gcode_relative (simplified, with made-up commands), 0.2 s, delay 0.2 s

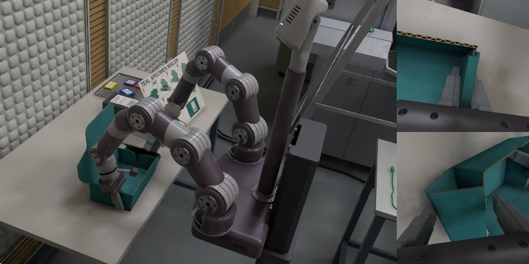R 433 -171 74, 18 66 -72, -6 74 67, 94. L 411 112 20, -32 -3 -95, -7 100 0, 14. Base. Camera -133 1134 1125, 23 -80 -55, -93 -35 11

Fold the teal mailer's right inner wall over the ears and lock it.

T1 G91 G1 X-0.4 Y8.0 Z13.4
T2 G91 G1 X0.2 Y-0.4 Z-0.1 A0.0 B0.0 C0.0 S12.8
